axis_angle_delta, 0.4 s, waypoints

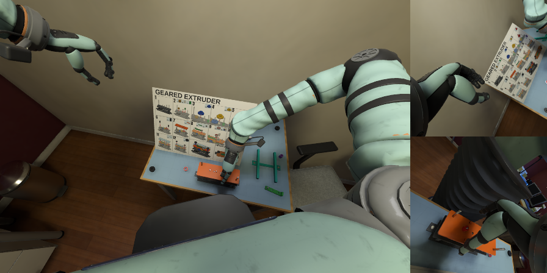R 260 -146 123, 0 0 -100, -77 64 0, 60, tips 13 -10 103, 13 87 105, 5 37 64. L 465 160 437, 1 0 -100, -66 75 -1, 20, tips 13 -23 105, 20 -56 105, 5 -56 105. Base. Head -13 54. Camera 98 -16 677, 51 -13 -85, -22 -98 2

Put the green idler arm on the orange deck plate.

right position: -1.5 -1.7 0.7; rotation: 0.00 0.01 -1.00 11.8; gripper: 4.9; thumb: 0.0 0.8 -0.1; index: -0.1 -1.1 -0.5; middle: 0.0 0.0 -0.1
left position: 0.0 0.0 0.0; gripper: 2.1; thumb: 0.0 0.0 0.0; index: 0.0 0.0 0.0; middle: 0.0 0.0 0.0
base: 0.0 0.0 0.0
head: 0.0 -0.1
